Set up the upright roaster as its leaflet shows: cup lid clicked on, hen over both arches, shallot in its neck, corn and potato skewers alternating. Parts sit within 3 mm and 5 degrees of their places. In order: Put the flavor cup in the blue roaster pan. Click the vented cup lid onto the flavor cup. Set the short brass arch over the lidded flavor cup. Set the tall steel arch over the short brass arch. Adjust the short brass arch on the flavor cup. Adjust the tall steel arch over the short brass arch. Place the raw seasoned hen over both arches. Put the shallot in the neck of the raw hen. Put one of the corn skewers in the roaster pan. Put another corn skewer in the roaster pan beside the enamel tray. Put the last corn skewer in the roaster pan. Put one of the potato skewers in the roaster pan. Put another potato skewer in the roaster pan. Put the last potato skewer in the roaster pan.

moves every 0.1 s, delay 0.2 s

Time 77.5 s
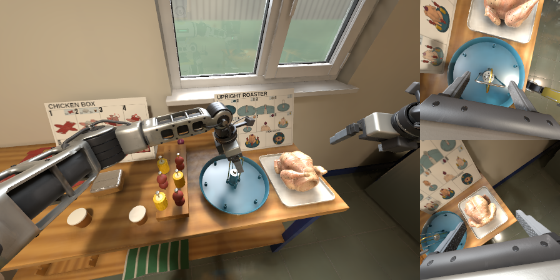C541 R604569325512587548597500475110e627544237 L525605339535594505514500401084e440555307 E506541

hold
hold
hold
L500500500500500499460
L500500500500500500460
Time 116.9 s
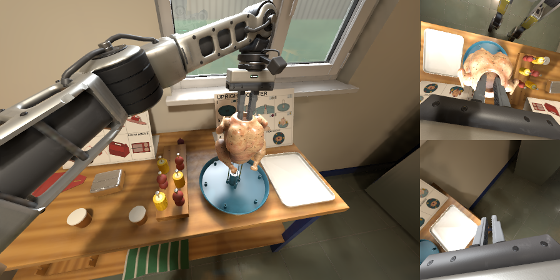C541 R641571303533579551584500445010e625546205 L524557338499598481401497488017e468519307 E506541

L500511500
L500513499
L499516499
L499524499
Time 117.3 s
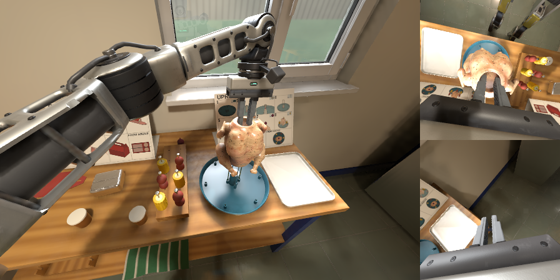C541 R641571303533579551584500445010e625546205 L525564338499598481401497488017e467522307 E506541

L500530500
L500529500
L500523499
L499516499
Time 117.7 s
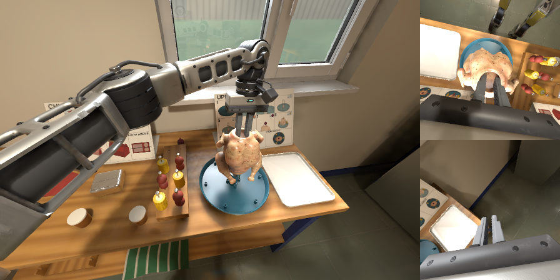C541 R641571303533579551584500445010e625546205 L525576338499598481401497488017e465529308 E506541

L499510499
L500503499
hold
hold
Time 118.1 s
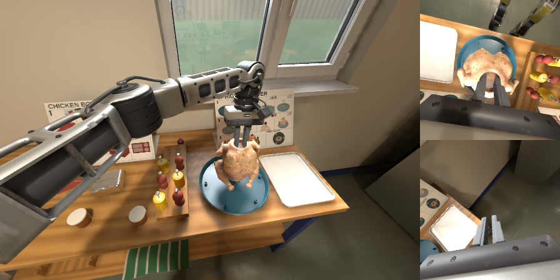C541 R641571303533579551584500445010e625546205 L525584338499598481401497488017e465533309 E506541

hold
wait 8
L500500500500499500500
L500504500
L499506500
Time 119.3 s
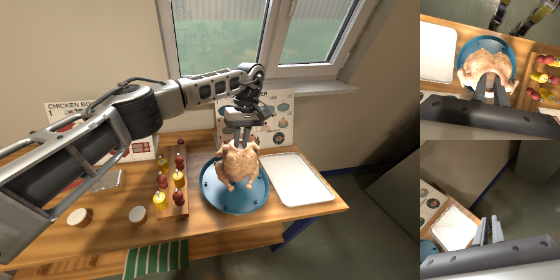C541 R641571303533579551584500445010e625546205 L525584338499598481401497488017e465533309 E506541

L500506500499500500500
L500505500
L500505499
L499503500
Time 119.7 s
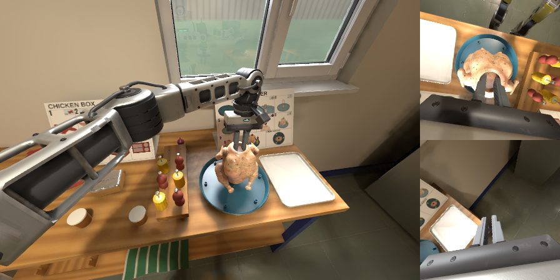C541 R641571303533579551584500445010e625546205 L525588338500598481401497488017e465535308 E506541

L499502500
L500501500
L500501499
hold
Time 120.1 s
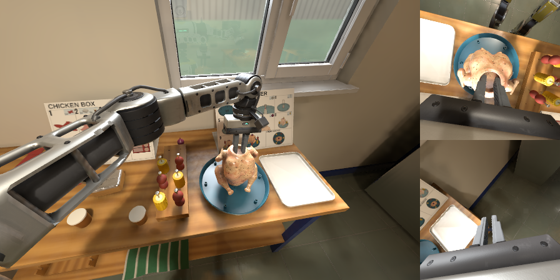C541 R641571303533579551584500445010e625546205 L525591338499598481401497488017e465536308 E506541

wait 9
L500500500500500500496
hold
hold
hold
hold
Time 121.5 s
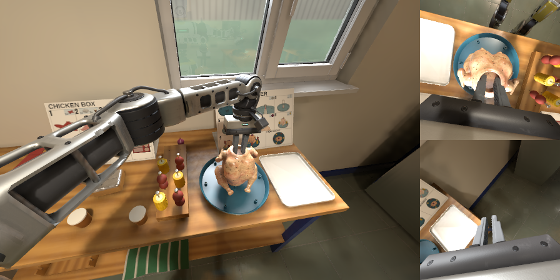C541 R641571303533579551584500445010e625546205 L525591338499598481401497488017e465536308 E506541

hold
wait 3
L500498500
L500497500
hold
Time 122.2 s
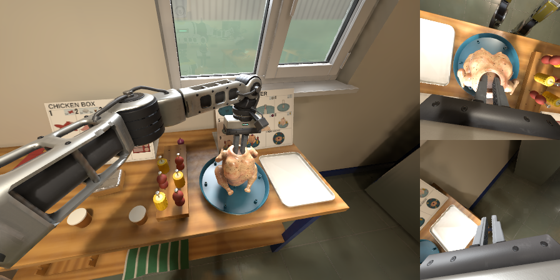C541 R641571303533579551584500445010e625546205 L525591338499598481401497488013e465536308 E506541

hold
L500500500
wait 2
L500494500500500500496
L500488500
L500487500
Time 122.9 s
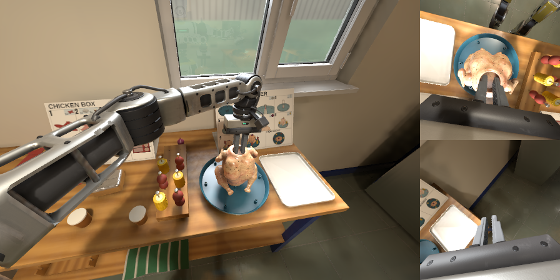C541 R641571303533579551584500445010e625546205 L525590338499598481401497488013e465535308 E506541

L500489500
L500494500
hold
hold
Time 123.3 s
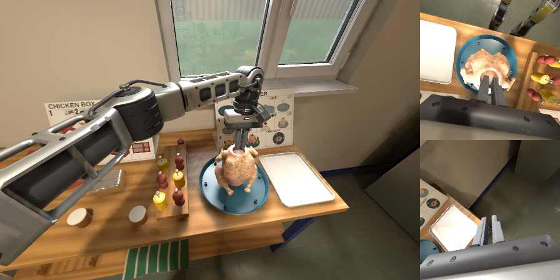C541 R641571303533579551584500445010e625546205 L525585338499598481401497488007e465533309 E506541

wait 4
L500489501500499500540
L498480502500497499540
L494484505500492498540
L490495509500486497521
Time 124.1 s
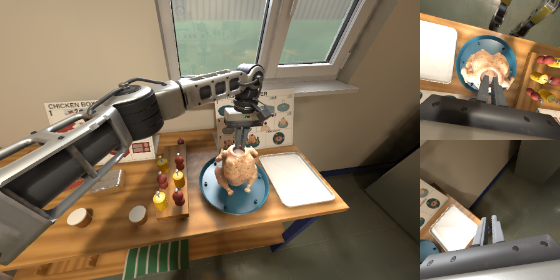C541 R641571303533579551584500445010e625546205 L525581338500598481401497486021e465531309 E506541

L488502510500484496500
L487507510500483496500
L488508511500482496500
L488508511500482496500
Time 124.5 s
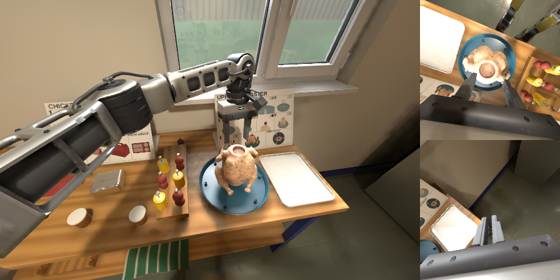C541 R641571303533579551584500445010e625546205 L520580342509598482406502466057e455532311 E506541

L488508511500483496500
L487508512500483496500
L487508512501483496500
L487508511501483496500
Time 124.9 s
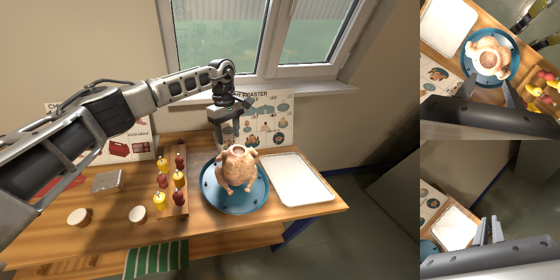C541 R641571303533579551584500445010e625546205 L515583347519597486419507442057e446536311 E506541

L487508511500483496500
L487507512500483496500
L487508512500483496500
L487508512500482496500
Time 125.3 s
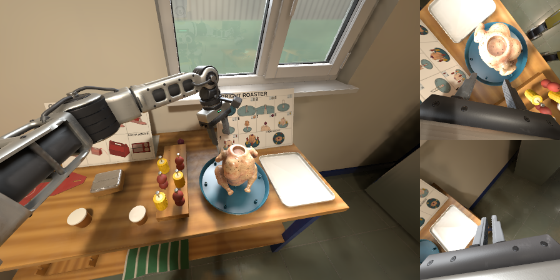C541 R641571303533579551584500445010e625546205 L509587352528596493438512423057e437539311 E506541

L487507512500482497500
L487507512500483497500
L486508512501483496500
L486508512501483496500
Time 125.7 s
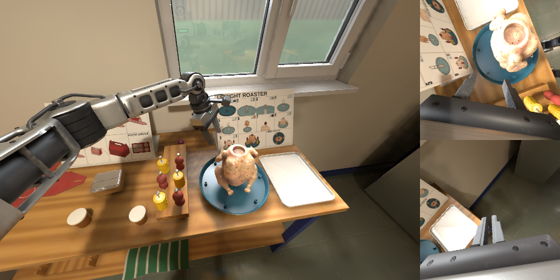C541 R641571303533579551584500445010e625546205 L503590358534594501462515409057e430542309 E506541

L486508512500483496500
L487507512500483496500
L486507512501483496500
L486508512501482496500
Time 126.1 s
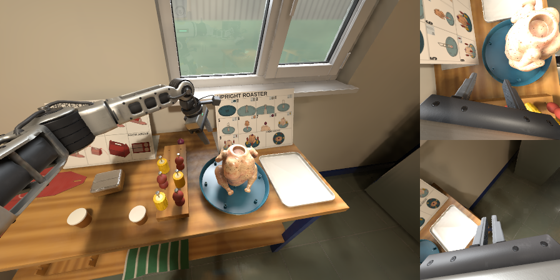C541 R641571303533579551584500445010e625546205 L497594363538592511488517402057e423544307 E506541

L486508513500482496500
L486508513500483496500
L485507512500483496500
L485507512501483496500
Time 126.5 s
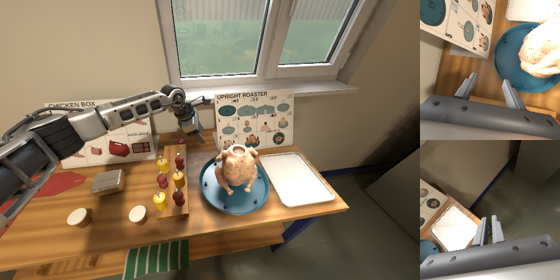C541 R641571303533579551584500445010e625546205 L491597369539589523516517403057e418547305 E506541

L486508512501483497500
L486508512500483497500
L485507512500483496500
L484507512500482496500e494501497
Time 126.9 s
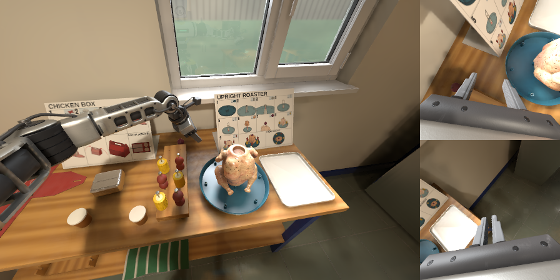C541 R641571303533579551584500445010e625546205 L484601374536587533542516411057e415549303 E506541

L484508512501482496500e495500498
L485508512501483496500e497503498
L485508511500483496500
L484507512500483496500
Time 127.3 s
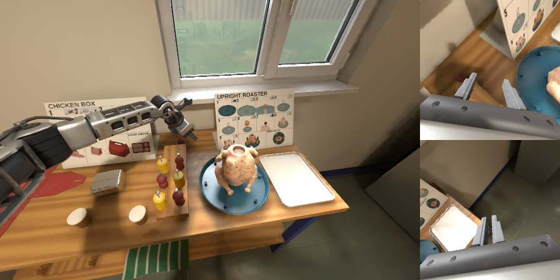C541 R641571303533579551584500445010e625546205 L477604380531585543566513426057e413549302 E506541

L484507512501483497500
L485508511501482497500
L485508511500482496500
L484508512500483496500
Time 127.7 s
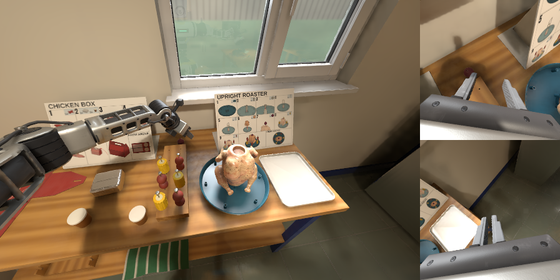C541 R641571303533579551584500445010e625546205 L471607385524583551584509446057e413552301 E506541

L484508511500483496500
L485509511500483496500
L486510511501484497500
L488512510501486498500
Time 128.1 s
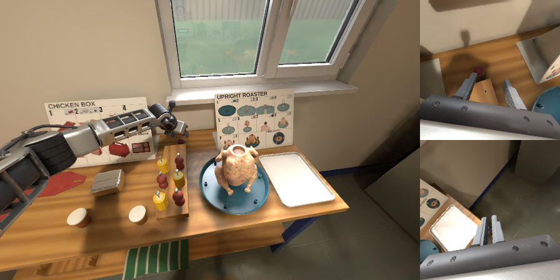C541 R641571303533579551584500445010e625546205 L464611390514582556595503470057e415554301 E506541

L492513509500491498500
L496513507500495499500
L499508503
L499503501
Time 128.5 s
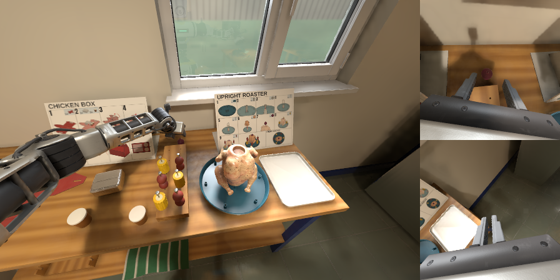C541 R641571303533579551584500445010e625546205 L459616394507581558599500488057e419557302 E506541

hold
hold
L500510505
L499521509
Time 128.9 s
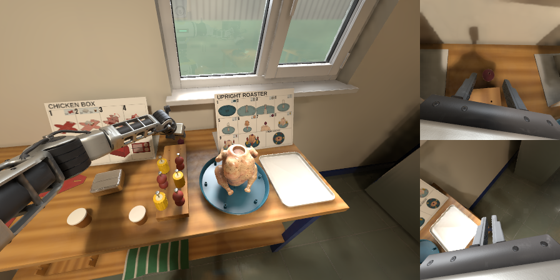C541 R641571303533579551584500445010e625546205 L459618395506581558599500489057e419557302 E506541

R500500500 L500526510
L500526510
L500522508
L500517506
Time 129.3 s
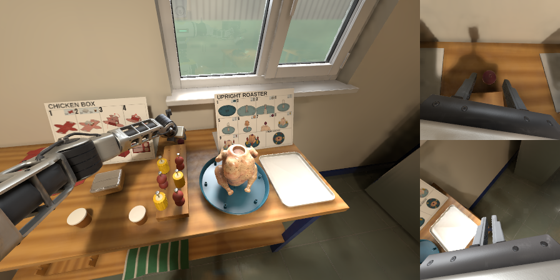C541 R641571303533579551584500445010e625546205 L459627398507581558599500489057e430561304 E506541

L500510503
hold
L500500500
hold
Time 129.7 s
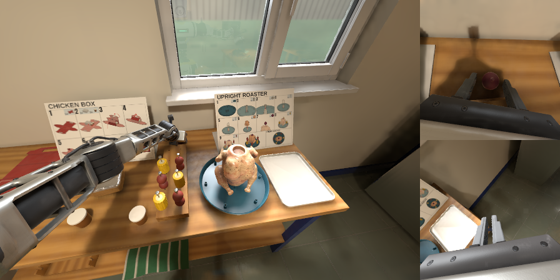C541 R641571303533579551584500445010e625546205 L459633401507581558599500489057e436562304 E506541

L500500500500500500496
hold
L500500500500500500496
hold
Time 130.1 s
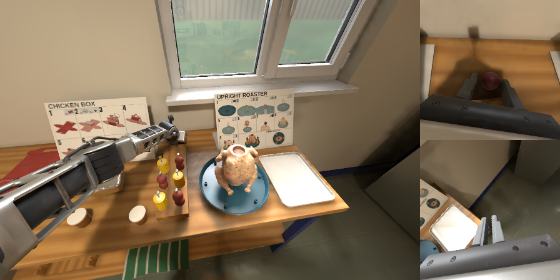C541 R641571303533579551584500445010e625546205 L459633401507581558599500489049e436562304 E506541

L500500500500500500496
hold
L500500500500500500496
hold
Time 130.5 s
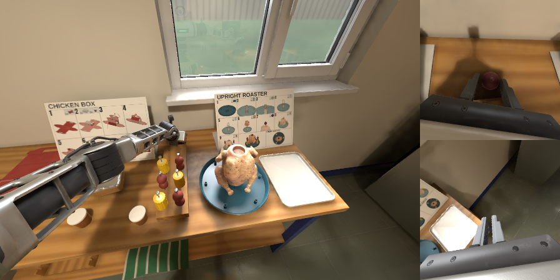C541 R641571303533579551584500445010e625546205 L459633401507581558599500489045e436562304 E506541

L500500501500500500496
hold
L500499500500500500496
hold
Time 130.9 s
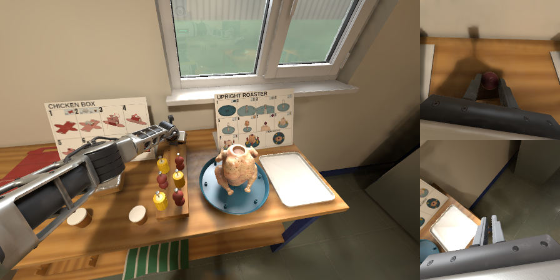C541 R641571303533579551584500445010e625546205 L459633401507581558599500489037e437562304 E506541

L500498500
L501488500500500500496
L502476498
L509468491500502500500
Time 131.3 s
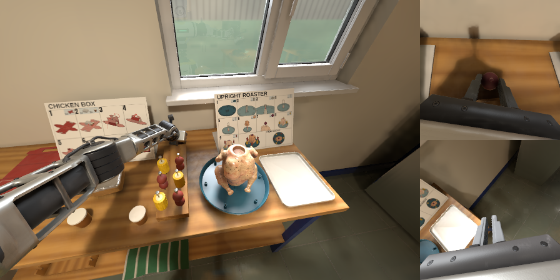C541 R641571303533579551584500445010e625546205 L459631401506581558599500489036e434562304 E506541

L518464483500504500500
L527467475500505500500
L533472469500505500500
L535474467500506500500
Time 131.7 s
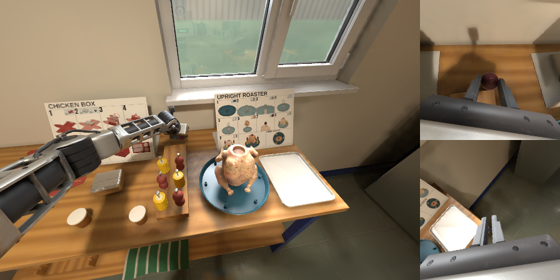C541 R641571303533579551584500445010e625546205 L466616394509581558599500484036e422557303 E506541

L536474467499506500505
L536475468499506499500
L536474468500506499500
L536474467500506500500e504490505
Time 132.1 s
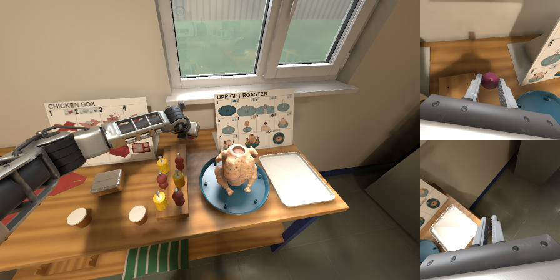C541 R641571303533579551584500445010e625546205 L482605379514581557597500475036e418554303 E506541

L537474467499507500500
L537475467499507500500
L536475467500506500500
L535474468500506500500
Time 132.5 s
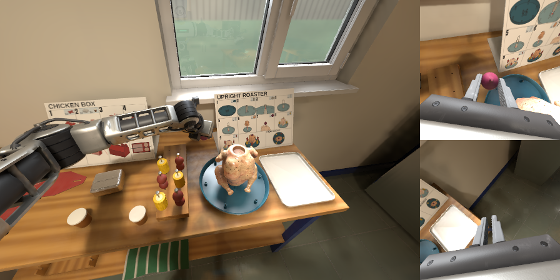C541 R641571303533579551584500445010e625546205 L497593364520581555594500466036e420550305 E506541

L535474468499506500500
L535474467499506500500
L535476467500506500500
L532483470500506500500
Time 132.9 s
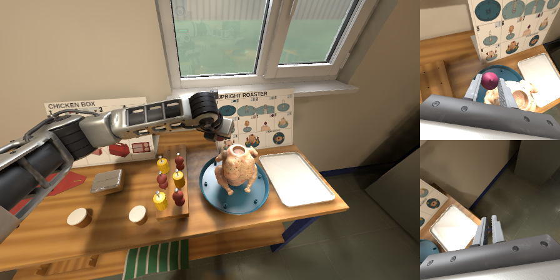C541 R641571303533579551584500445010e625546205 L513581350525581553591500458036e429546308 E506541

L528493475500505500500
L517505485
L506514494500501500500
L500511499
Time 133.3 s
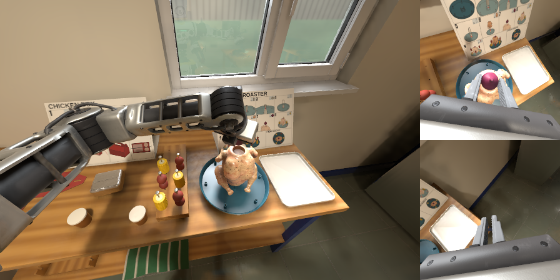C541 R641571303533579551584500445010e625546205 L524578339528581552588500452036e438545310 E506541

hold
hold
L501505502
L502509503
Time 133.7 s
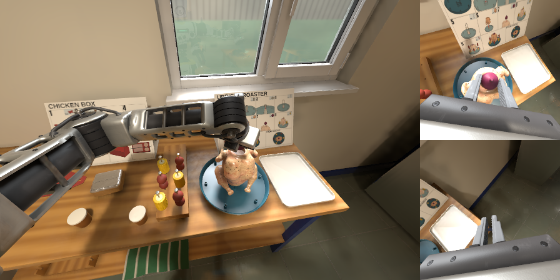C541 R641571303533579551584500445010e625546205 L525581338529581551587500451036e438547310 E506541

L501510502
L500508500
L500507500
L500506500
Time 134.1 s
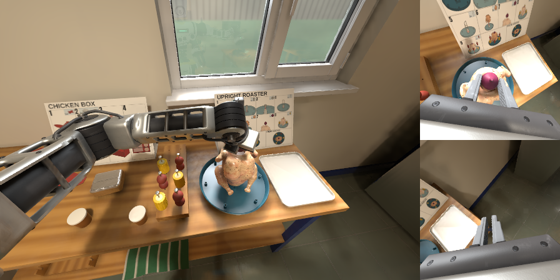C541 R641571303533579551584500445010e625546205 L525585339529581551587500451036e438549309 E506541

L500504500
hold
hold
L500500500
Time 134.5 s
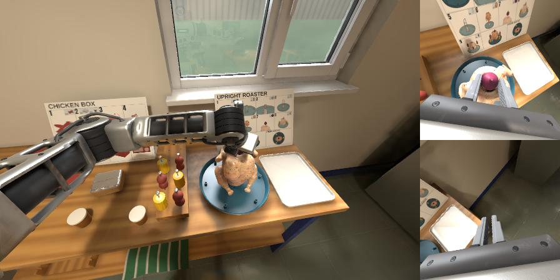C541 R641571303533579551584500445010e625546205 L525586339529581551587500451036e438550309 E506541

L500500500500500500516
hold
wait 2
L500498500
L499490497e499491502
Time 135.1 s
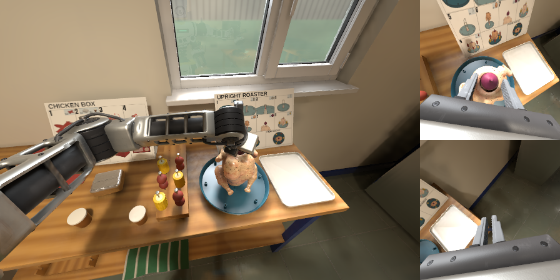C541 R641571303533579551584500445010e625546205 L525586339529581551587500451052e438550309 E506541

L495480494
L484476494499500501500
L472479495497500501500
L461490498496500502500
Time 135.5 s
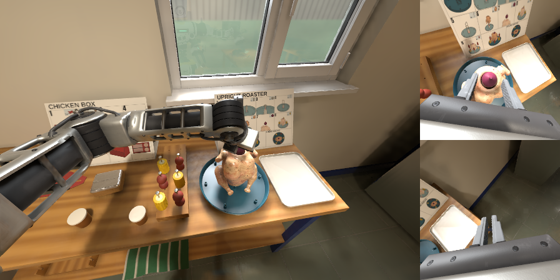C541 R641571303533579551584500445010e625546205 L522579337528581551587500451052e435545310 E506541

L453504502495500503500
L451510504494500503500
L451510504494500503500
L451509504495500503500
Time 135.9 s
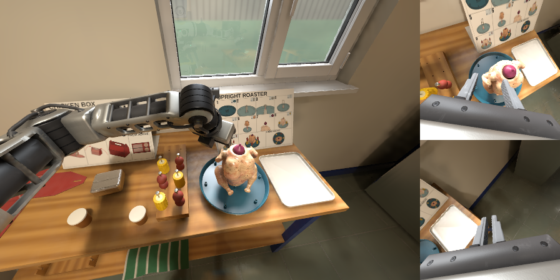C541 R641571303533579551584500445010e625546205 L502579338525586545587500451052e418544305 E506541

L451510504495500503500
L451510504494500504500
L451509504494499503500
L450510504494499503500
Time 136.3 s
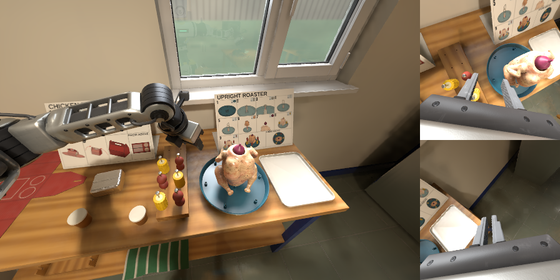C541 R641571303533579551584500445010e625546205 L480583339521590538587500451052e401544296 E506541

L451510504495500503500
L456510504496500503500
L464512504496500503500
L477513504497500502500
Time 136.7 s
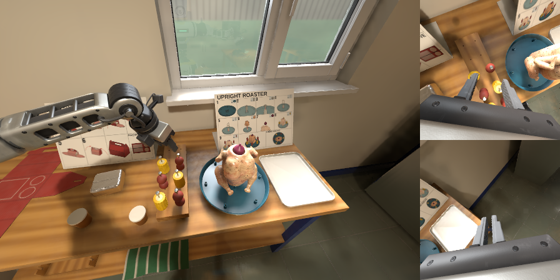C541 R641571303533579551584500445010e625546205 L459587341517594531588500452052e389543286 E506541

L489513503
L496508501
L499502500
Le500496501
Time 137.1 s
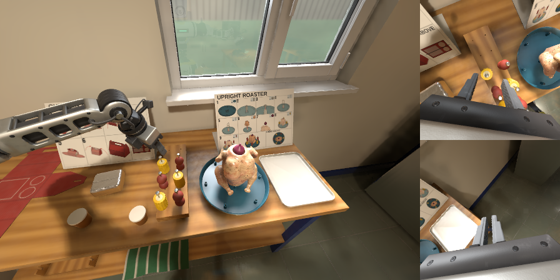C541 R641571303533579551584500445010e625546205 L452592342516595528587500452052e387543283 E506541

hold
hold
L500510502499500500478
L499519503
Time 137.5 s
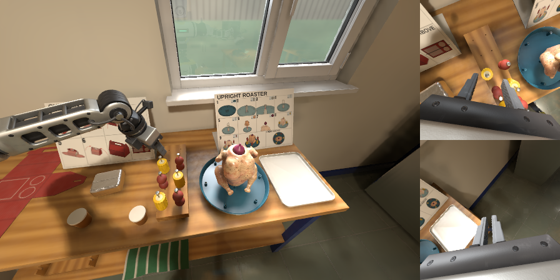C541 R641571303533579551584500445010e625546205 L452592342515595528587500452052e387542283 E506541

L500523504
L501523504
L501521503
L501515502
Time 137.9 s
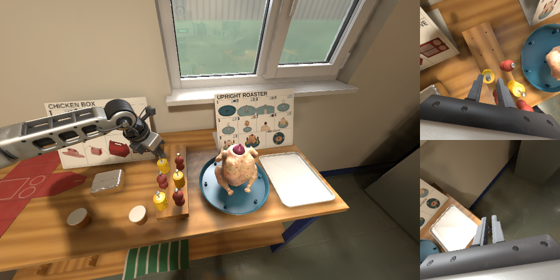C541 R641571303533579551584500445010e625546205 L452602344515595527587500452030e388546284 E506541

L501508501
hold
hold
hold
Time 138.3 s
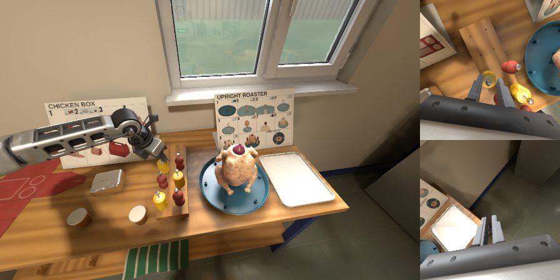C541 R641571303533579551584500445010e625546205 L453606345515595527587500452030e389547284 E506541

L500500500500500500470
hold
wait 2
L500494500
L500484500
